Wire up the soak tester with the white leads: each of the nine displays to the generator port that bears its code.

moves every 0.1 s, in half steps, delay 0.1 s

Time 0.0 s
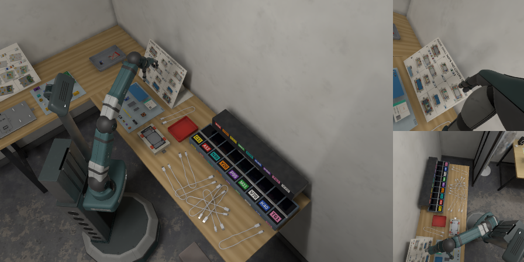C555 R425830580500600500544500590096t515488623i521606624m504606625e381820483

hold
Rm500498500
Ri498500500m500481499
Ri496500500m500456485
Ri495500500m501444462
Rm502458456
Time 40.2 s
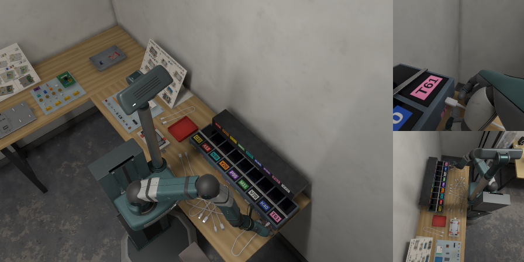C555 R582920385543578545566506425010t517529607i518565608m507543574e505798386

R499500498
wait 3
R499496498
R497492497
R492484496498500501500
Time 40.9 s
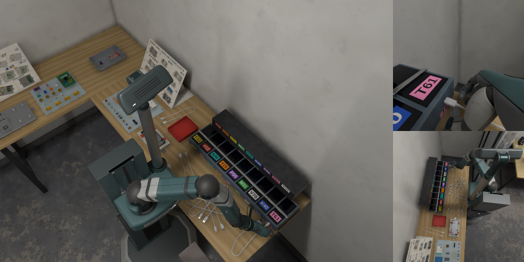C555 R582920385543578545566506425010t517529607i518565608m507543574e505798386

R485476497497498503500
R471470503494494505500
R455468508488486510500
R437470521480476516500
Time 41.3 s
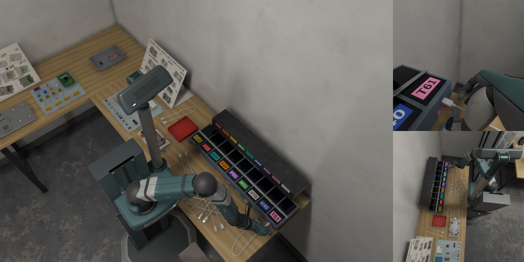C555 R577915385540581543568505427010t517529607i518565608m507543574e502792385

R420476532475466520500
R406486543471458524500
R396492549466450528500
R391496550466444531500
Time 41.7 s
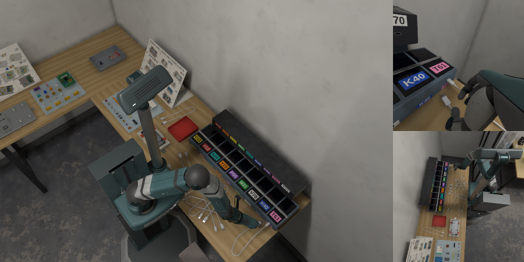C555 R559911391517593533584504446010t517529607i518564608m507543574e495781388

R388498550467440529500
R391502547469440528500
R399504544475442526500
R414504537479450522500
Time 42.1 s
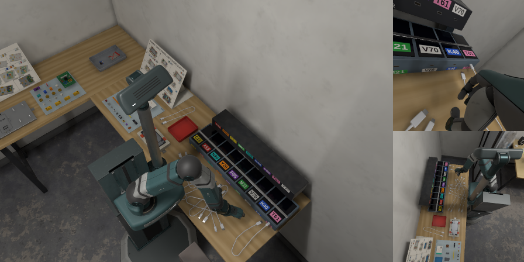C555 R536911399489599512598513482010t517529607i518564608m507543574e488772394

R432504530484458518500
R454504520489470512500
R472502513494482508500
R488502507498492504500
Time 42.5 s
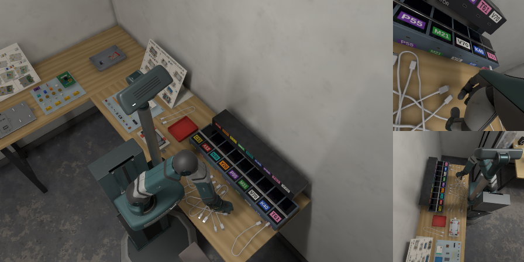C555 R523912403478597498597522506010t517529607i518564608m507543574e484769397

R497500505
R500500503
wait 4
R501500502
hold
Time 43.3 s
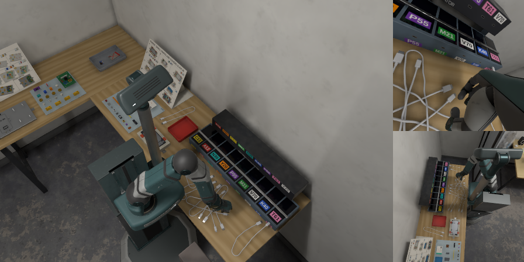C555 R522912404477597497597524508010t517529607i518564608m507543574e484769398

hold
hold
B498500500
B492500500
B483500500
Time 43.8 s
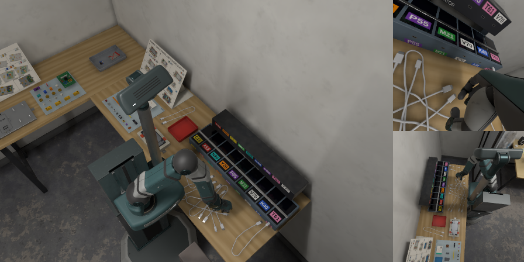C555 R522912404477597497597524508010t517529607i518564608m507543574e484769398

B473500501
B465500501
B457500500
B449500500
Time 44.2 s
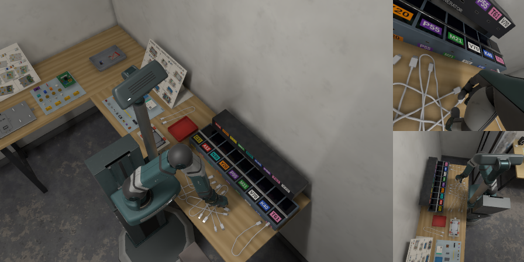C555 R516912412477597497597524508010t517529607i518564608m507543574e477769406

B442500500
B437500500
B433500500
B429500501
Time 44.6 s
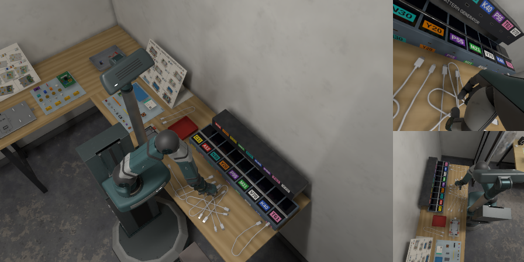C555 R501912430477597497597524508010t517529607i518564608m507543574e463769424

B427500501
B426500500
B426500500
B427500500
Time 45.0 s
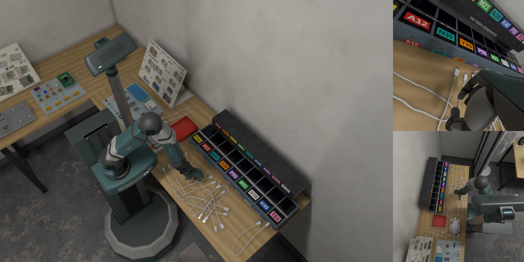C555 R483912453477597497597524508010t517529607i518564608m507543574e444769447

B430500500
B434500500
B440500501
B446500501
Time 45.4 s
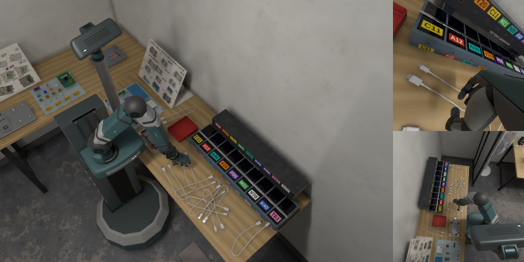C555 R464912476477597496597523508010t517529607i518564608m507543574e426769470

B452500500
B460500500
B469500500
B478500500
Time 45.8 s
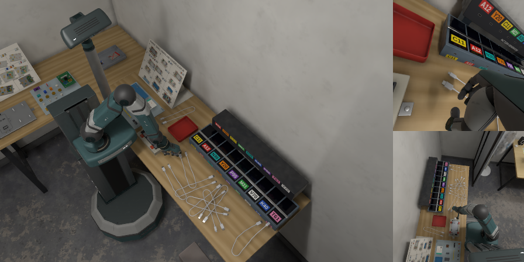C555 R451912492477597496597523508010t517529607i518564608m507543574e413769486

B487500500
hold
hold
hold
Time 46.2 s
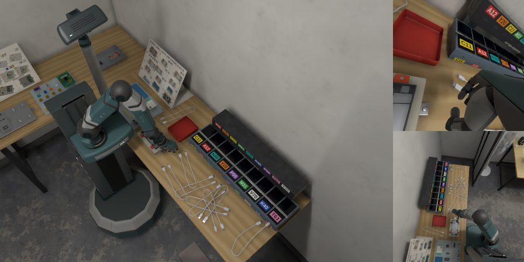C555 R447912497477597496597523508010t517529607i518564608m507543574e409769491

hold
hold
R505498488500504500500
R516498472500508500500
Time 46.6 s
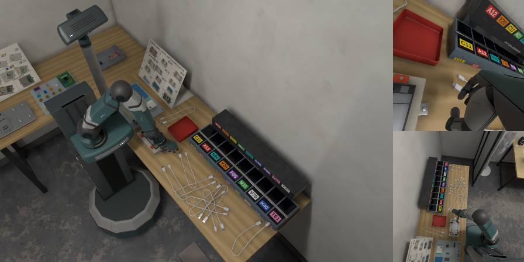C555 R448912496477597497597524508010t517529607i518564608m507543574e409769491

R532496451500514497500
R547496431500520497500
R558496419500524497500
R564498411500524497500
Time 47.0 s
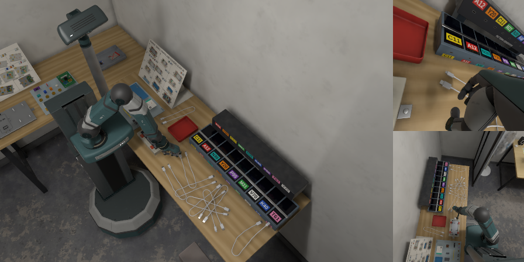C555 R454911488478597499597522499010t517529607i518564608m507543574e410770485

R566498407500522497500
R561498404499520498500
R555498400500520497500
R551500399499522496500
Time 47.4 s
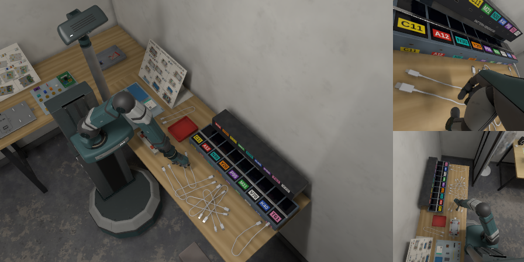C555 R467911470479598503596522483010t517529607i518564608m507543574e413773476

R546500395499520496500
R542500393499520496500
R535500391500520497500
R529500391500520497500
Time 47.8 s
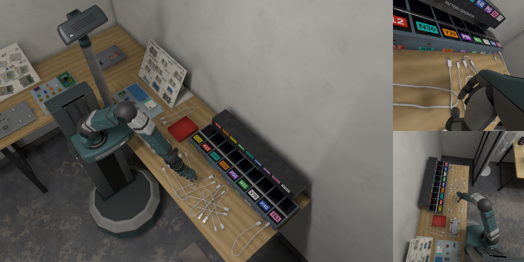C555 R477911450481598506593520469010t517529607i518564608m507543574e416778466

R524498393497518497500
R518500402497516497500
R512500423499512498500
R507500448499508498500
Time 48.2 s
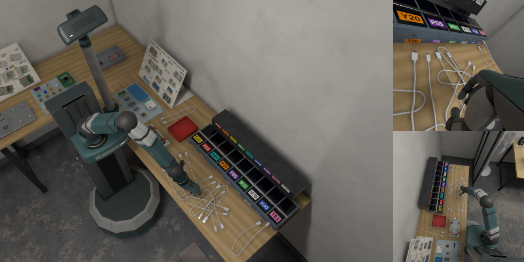C555 R483911429484598508588518457010t517529607i518564608m507543574e416784457

R501498473
hold
hold
hold
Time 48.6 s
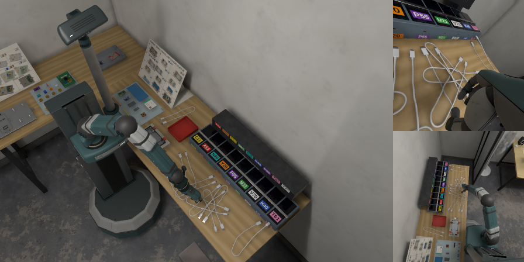C555 R484911422484598508587518454010t517529607i518564608m507543574e416786454

R500500500
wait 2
R505502506502506496500t500497500i500503500
R514504514505514491500
R524510527510524484500
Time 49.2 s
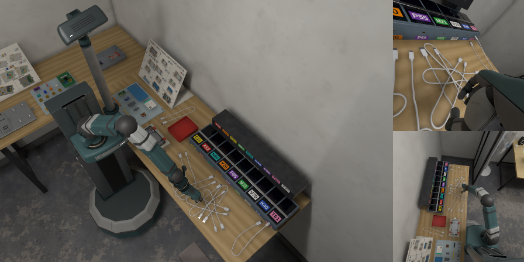C555 R485911423487599509586516452012t517528607i517566608m507543574e416786454

R534514539515534475500
R546518553522546467500
R554520567528552459500
R557522572536552455500
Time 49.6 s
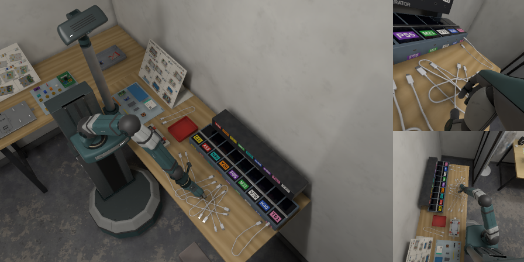C555 R494914432510597523572509432014t517526607i517567608m507543574e419788457

R555522574539548456500
R549520566538540461500
R538518556533532468500
R526512538525522477500
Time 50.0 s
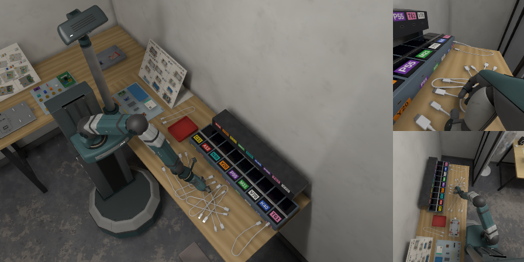C555 R506918446546581537550511414014t517526607i517567608m507543574e426795463

R517508524516514485500
R510502512508506491500
hold
R500500500500500500500
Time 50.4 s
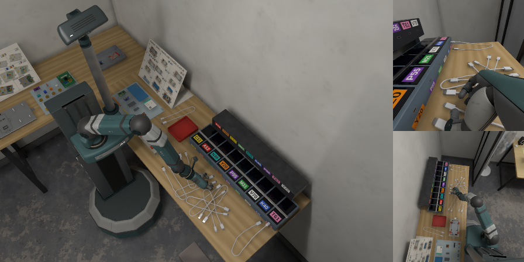C555 R510919451557572540544516411014t517526607i517567608m507543574e428799465

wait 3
R507504502t500503499i500498499
R515510503500498500500t500509497i501492497m500500498
R521518504t500504499i500497499m500500499
R521524504500498500500t501509497i501492497m500500497
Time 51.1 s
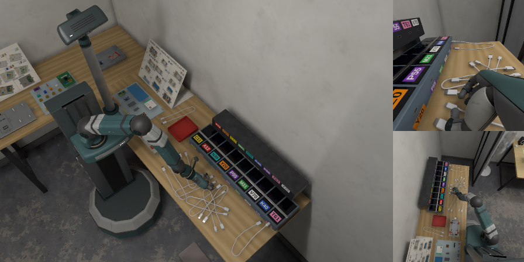C555 R511920451556572541544516412010t517529606i518565607m507543574e429801465

R513528503t500498501i500499501m500500501
R506526501t501504498i501494498m500500499
R502518499t500496502i499504502m499500502
R500510500
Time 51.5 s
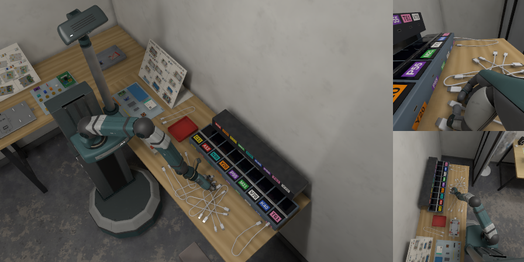C555 R514925452556572541545516412003t518533605i518560606m507543573e431806465

R499506498i499506503
R500504500
hold
hold
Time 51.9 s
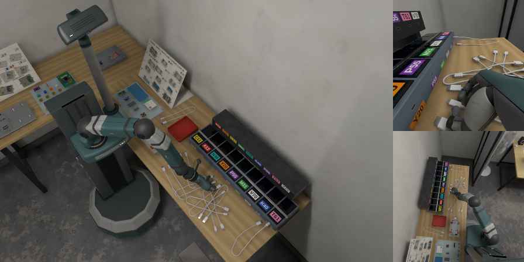C555 R514926452556572541545515412007t518531606i518563607m506543574e432807465

R502502496i499502501m501501501
R504502492
R505502488500502500500
R507502484497500500500
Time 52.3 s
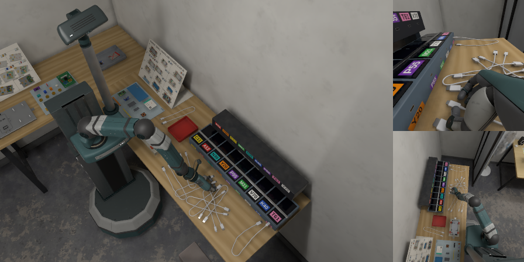C555 R514926451556572541545515412008t518531606i518563608m506543574e432808465

R507504484491496495500
R505506491484490490500
R503506495482490491500
R503504497485492491500
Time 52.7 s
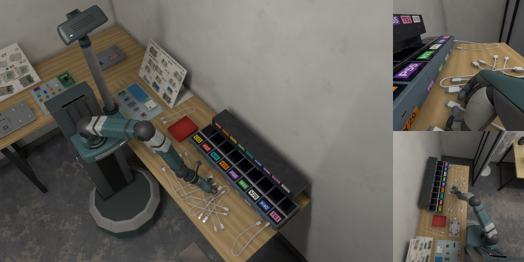C555 R516927448557573538548508412008t518531606i518564608m507544575e432810463

R502504499
Rm499500499
R498502501500500500500
hold
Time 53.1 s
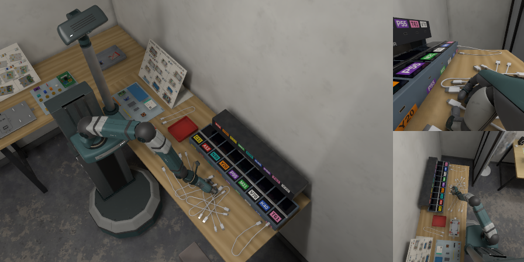C555 R516927447559573535551500414008t518531606i518564608m507544575e432811463

hold
Rt499505500i500496501
Rt500505500
Ri501495500
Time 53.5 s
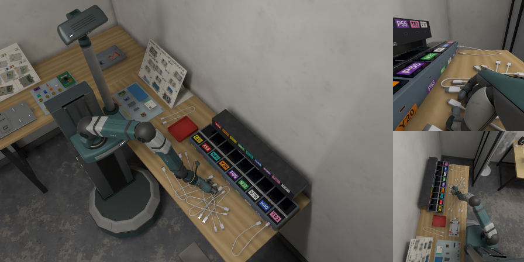C555 R516927447559573535551500414007t518531606i518564608m506544574e432811463

Ri501494499
Rt500497500i500499499
R501502502t500500499i500497498m500500499
Rt500504497i501494496m500500497
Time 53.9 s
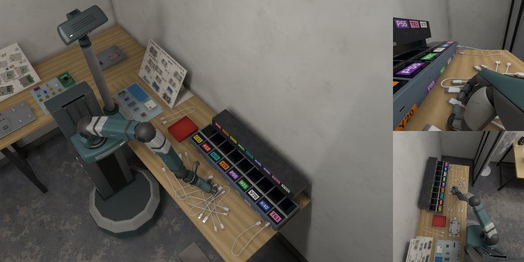C555 R516927447559573535551500414002t518534606i518559608m506544574e432811463

Rt501507496i502492496
Rt500505498i501495498m500500497
R500498500t500503499i500496499m500500497
R500492500t500502500i500497499m500500497
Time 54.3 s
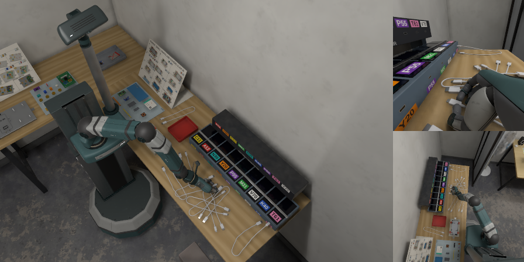C555 R516927447559573535551500414002t518534605i519558607m506544571e432811463

R500486500m500500497
R500480500t501503499i501496498m500500497
R500480500t500503499m500500497
R500484500
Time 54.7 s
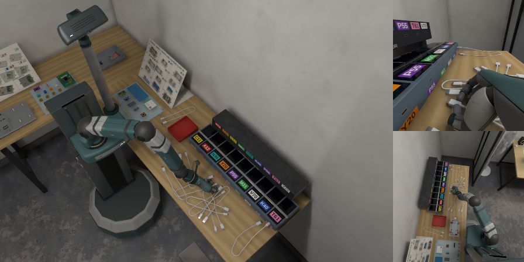C555 R516925447559573535551500414002t518534606i519558608m506544567e432809463

Rm500501498
hold
hold
R499496514498496501500t501505498i501494498
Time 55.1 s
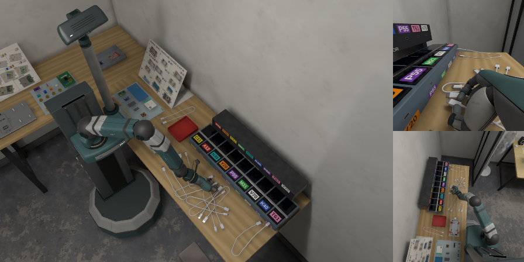C555 R516923447559573535551500414002t518534606i519558608m506545564e431807464

R497490528497494503500t501507497i501493497
R497482547497490503500m500500499
R498480558495486504500i501493496
R504486556495486504500
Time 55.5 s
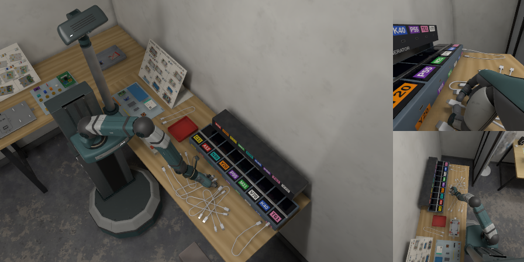C555 R515920454556575537556499417002t518534606i519558608m506545564e431805466

R511494545498490504500
R511500530500494503500
R510502515
R505502506500498500500
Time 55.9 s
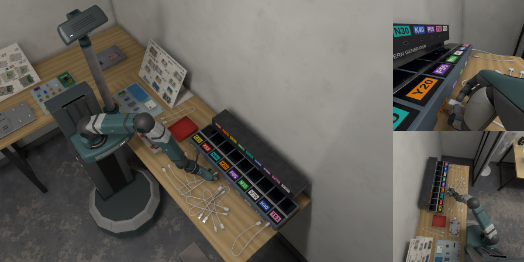C555 R517919462551577539561500421002t518534606i518558608m506545563e431803471

R503500503
hold
hold
hold
R501498502500500497500t501509496i502491495
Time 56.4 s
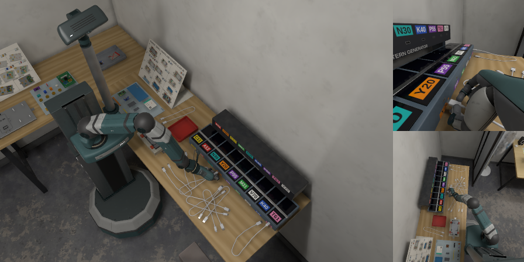C555 R518920462551577539561499421002t518534606i518558608m506545563e432803471

R503498503502502496500
R503498503502502496500
R503498503502502496500
R503498503
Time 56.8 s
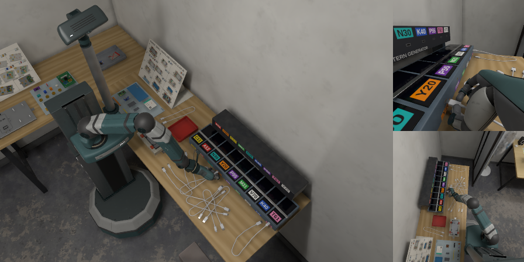C555 R518919463553575540561499421002t518535606i519558608m506545563e432804471

R504500505
R504502502500500500500
hold
R501498502t502511495i501489493
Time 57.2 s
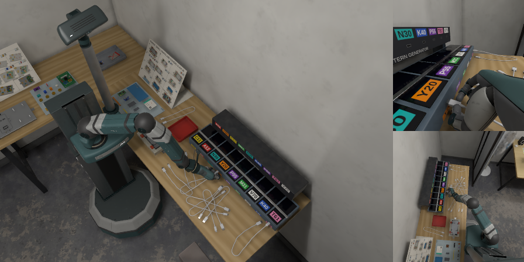C555 R519919463554574540561499420002t517535606i519558608m506545563e432804472

R501496504t503513494i502487492
Rt503515493i503486491
R504500502t503516491i504484490
Rt503518490i504483489
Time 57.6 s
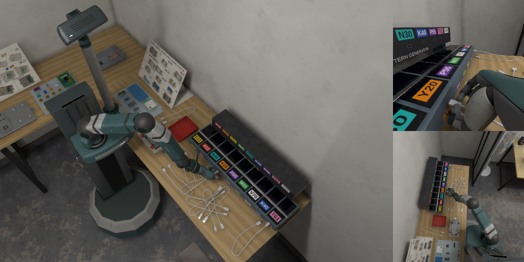C555 R519919464554574540561499421001t518535606i518558608m506545563e432804472

Rt503519489i504482488
R504500502
hold
hold
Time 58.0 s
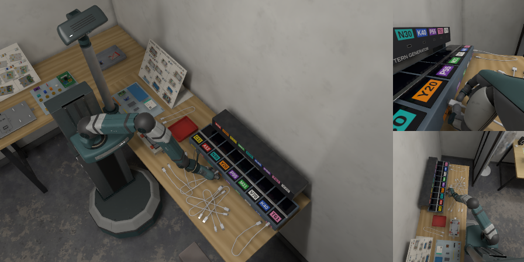C555 R519919464554574540561499421001t518535606i518558608m506545563e432804472

hold
hold
hold
hold
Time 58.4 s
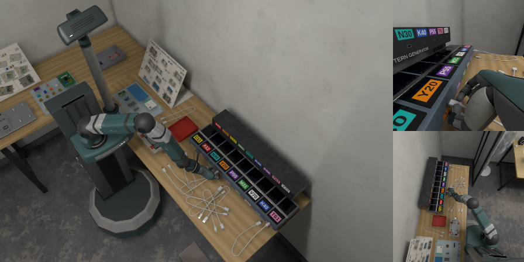C555 R519919464554574540561499421001t518535606i518558608m506545563e432804472

hold
hold
hold
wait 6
R503500503500500500500
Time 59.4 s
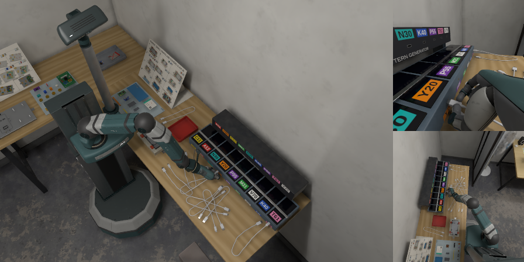C555 R519919464554574540561499421001t518535606i518558609m506545563e432804472

R505498503503502503500
R508498504505502503500t502518490i504481487
R510498502505502503500
R511498504505502503500
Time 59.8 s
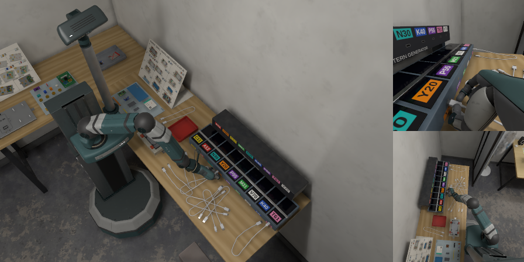C555 R519919464553574541560502420001t517535606i518558609m506545563e432804472

hold
hold
hold
hold
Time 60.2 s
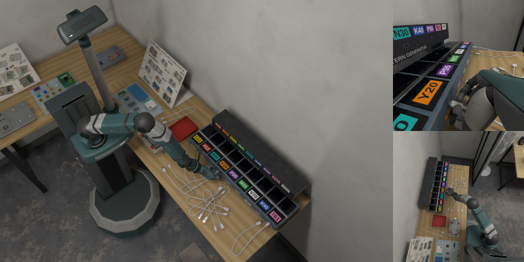C555 R520919464553574542559504419001t515536606i519558609m506545563e432804472

R503498500
R500498500
R496500495500500500500t506518489i504481486
R492500494500502500500
